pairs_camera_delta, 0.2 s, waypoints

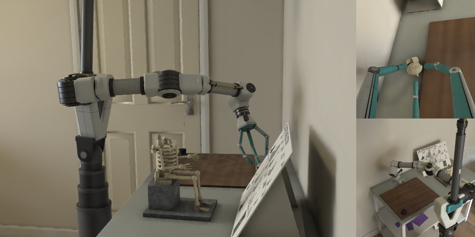R 336 175 1633, 25 90 -35, -74 41 53, 56, tips 0 -35 199, 30 18 199, -30 17 199. Camera 485, -3 -99 -16

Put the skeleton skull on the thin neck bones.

position x=+9 y=+26 z=-10 rotation rx=+0.2 ry=+0.0 rz=-0.4 thumb thumb_x=+0 thumb_y=+0 thumb_z=+0 index index_x=+0 index_y=+0 index_z=+0 middle middle_x=+0 middle_y=+0 middle_z=+0
